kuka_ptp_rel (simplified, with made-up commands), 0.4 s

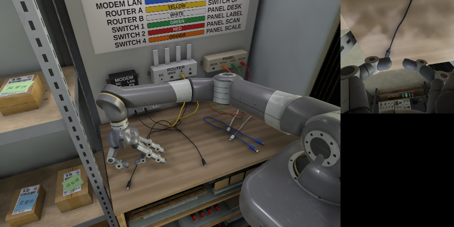R joints 18 102 93 89 -132 119 146, 544 277 77, -20 0 -98, -41 -91 9, 21, tips 0 -24 158, 30 125 156, 0 21 160, -30 123 159. Torso joints 880. Base. Camera 2 438 711, 68 -44 -59, -56 -82 -4

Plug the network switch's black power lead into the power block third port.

PTP_REL {A1 -0.93, A2 4.77, A3 2.81, A4 4.08, A5 -6.22, A6 0.36, A7 22.71}
GRIP(21.5)
